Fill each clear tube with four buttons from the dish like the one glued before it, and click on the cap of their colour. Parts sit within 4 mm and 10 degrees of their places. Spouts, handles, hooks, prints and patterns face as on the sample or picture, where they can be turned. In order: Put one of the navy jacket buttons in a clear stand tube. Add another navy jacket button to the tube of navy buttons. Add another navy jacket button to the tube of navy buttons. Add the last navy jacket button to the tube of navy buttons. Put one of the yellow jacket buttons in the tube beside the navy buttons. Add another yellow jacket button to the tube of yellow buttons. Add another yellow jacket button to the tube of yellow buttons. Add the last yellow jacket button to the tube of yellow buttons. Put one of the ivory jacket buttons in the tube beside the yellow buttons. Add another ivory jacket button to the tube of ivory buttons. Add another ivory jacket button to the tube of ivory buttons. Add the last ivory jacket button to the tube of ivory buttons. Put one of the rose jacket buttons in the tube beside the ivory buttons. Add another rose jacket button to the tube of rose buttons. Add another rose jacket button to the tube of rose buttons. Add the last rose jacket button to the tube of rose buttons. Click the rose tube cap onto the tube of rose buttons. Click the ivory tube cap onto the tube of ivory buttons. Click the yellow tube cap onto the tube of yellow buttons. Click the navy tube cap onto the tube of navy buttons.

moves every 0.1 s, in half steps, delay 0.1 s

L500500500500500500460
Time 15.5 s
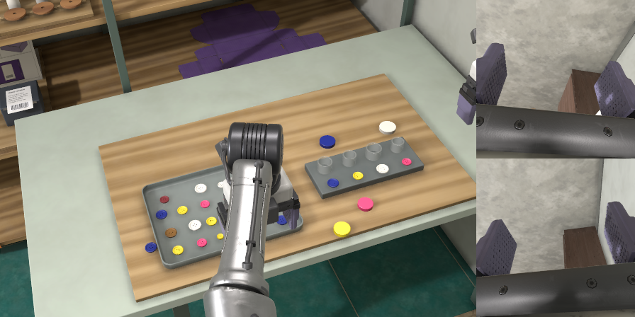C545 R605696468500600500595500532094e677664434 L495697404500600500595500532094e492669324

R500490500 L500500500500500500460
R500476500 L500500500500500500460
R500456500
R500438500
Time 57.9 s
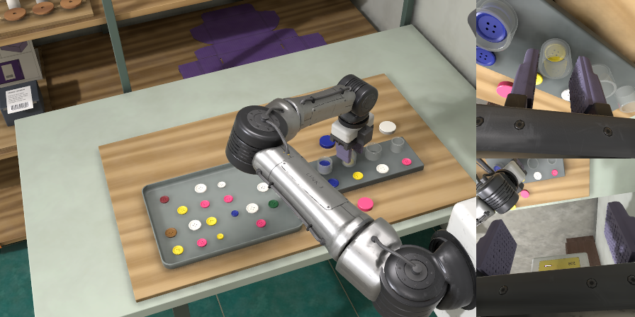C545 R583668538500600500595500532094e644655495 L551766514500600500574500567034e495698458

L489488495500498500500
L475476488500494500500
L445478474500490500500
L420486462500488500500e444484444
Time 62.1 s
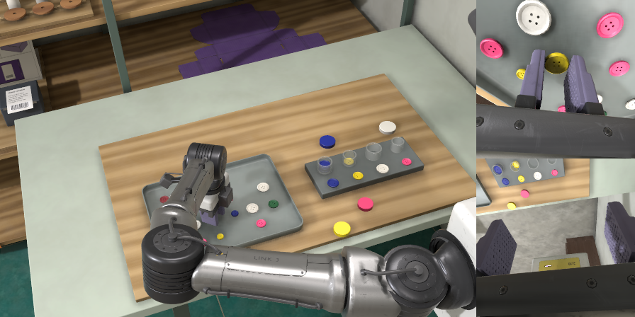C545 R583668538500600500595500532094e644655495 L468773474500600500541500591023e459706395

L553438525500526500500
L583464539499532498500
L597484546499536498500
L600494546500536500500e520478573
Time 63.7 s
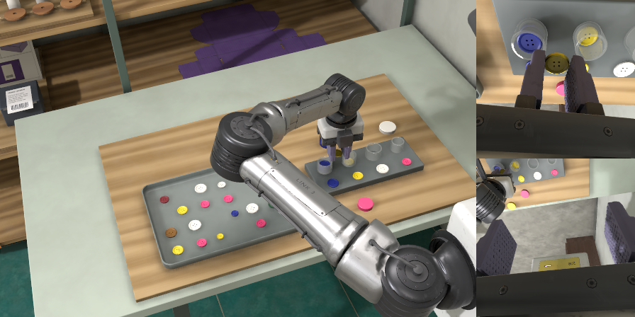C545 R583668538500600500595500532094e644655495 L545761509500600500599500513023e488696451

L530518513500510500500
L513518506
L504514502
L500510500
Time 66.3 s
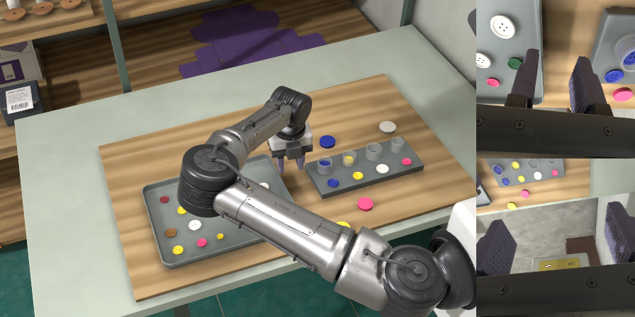C545 R583668538500600500595500532094e644655495 L511762501500600500598500518034e473698433

L400502472501492502500
L400502472501492502500
L400502472500492500500
L400502472500494500500
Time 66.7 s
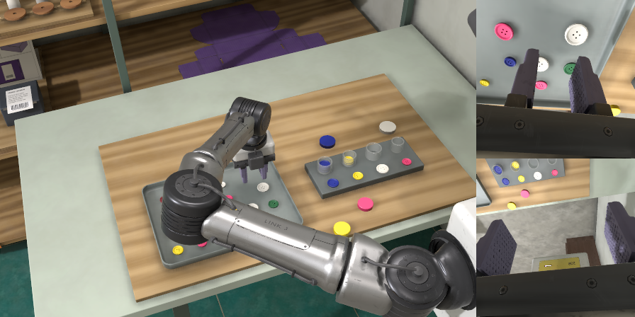C545 R583668538500600500595500532094e644655495 L489763495500600500597500524034e466699420

L402502471500494500500e485504455
L402504471498492501500
L401504474498492501500
L407512475500492500500
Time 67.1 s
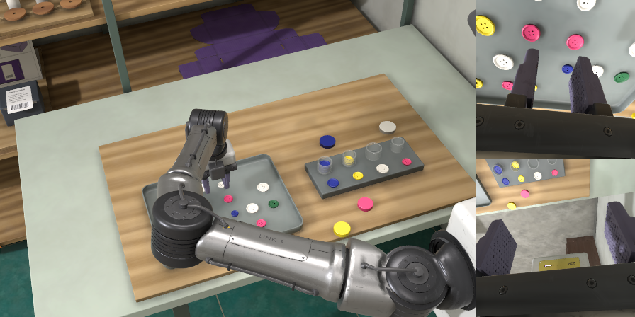C545 R583668538500600500595500532094e644655495 L468763488500600500596500529034e462701409

L417518476501492502500
L435528481501494502500
L456536488e499506498
L479532494500498500500e501502504
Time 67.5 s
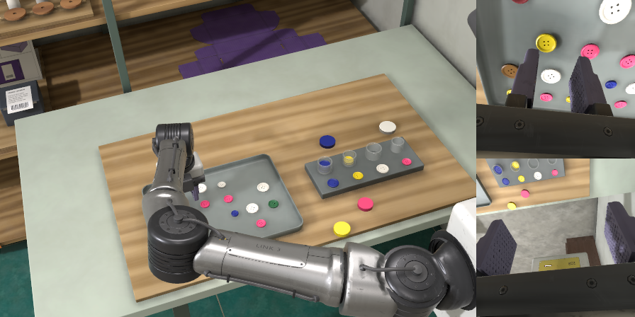C545 R583668538500600500595500532094e644655495 L451768484500600500594500533034e461705404

L494522499e500506507
L500512500
L500504500
hold
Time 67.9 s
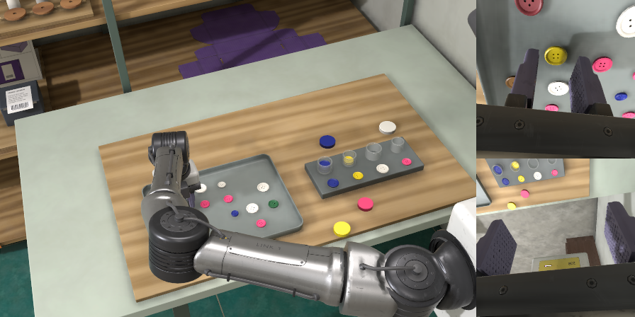C545 R583668538500600500595500532094e644655495 L449772483500600500594500534034e461706405

hold
L501512502
L501522502
L502524499
L500518500500498500500
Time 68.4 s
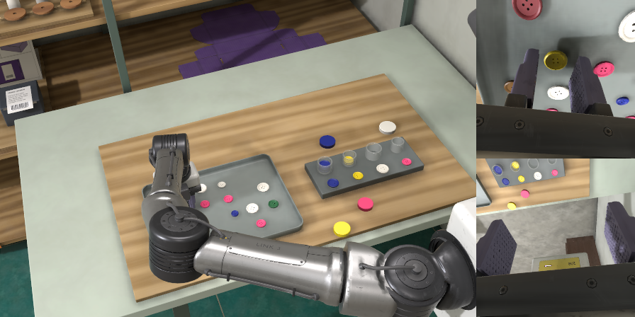C545 R583668538500600500595500532094e644655495 L449775483500600500594500534034e461707405

L500510500
hold
hold
L500500500500500500465
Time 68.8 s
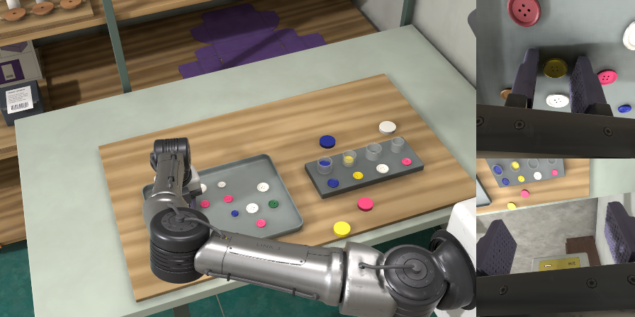C545 R583668538500600500595500532094e644655495 L450777483500600500594500535034e461708406

hold
hold
hold
hold
hold
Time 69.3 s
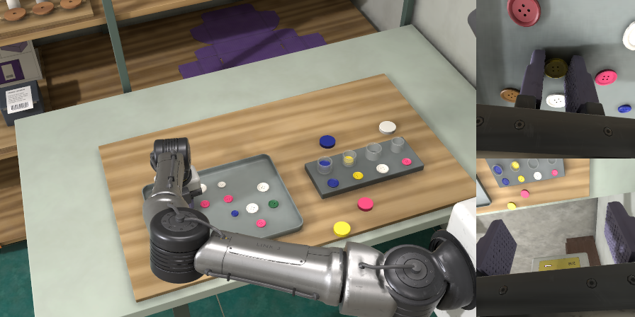C545 R583668538500600500595500532094e644655495 L450777483500600500594500535023e461708406

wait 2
L500482500500502500500
L503462501500504500500
L522442507500506500500
L548436514500506500500
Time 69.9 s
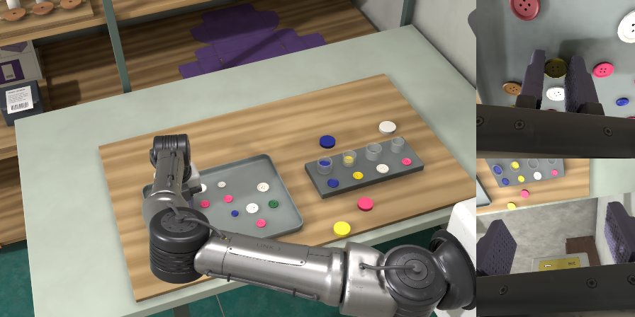C545 R583668538500600500595500532094e644655495 L450773484500600500594500533023e461706405

L575448522500506500500
L593468528500508500500e509474528
L602484531500508500500e512478536
L602492531500508500500
